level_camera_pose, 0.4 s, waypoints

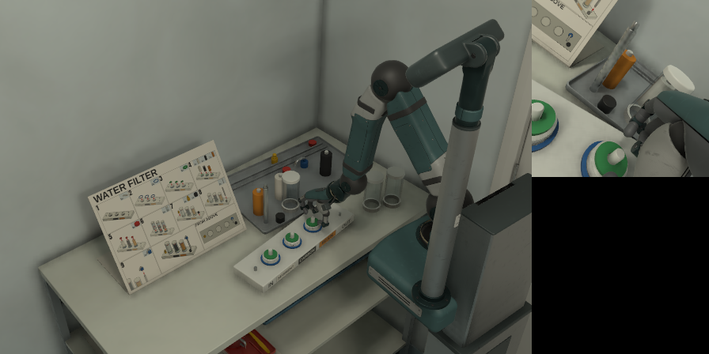R 128 1321 1511, -11 99 -6, -62 -2 79, 30, tips 16 16 107, 16 78 108, 6 44 74. Base. Camera 1378, -1 61 79, 100 1 0
R532830628489599494438498579030t500500500i500500500m500500500 B500500500

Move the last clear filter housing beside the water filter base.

R532823628489599494438498579031
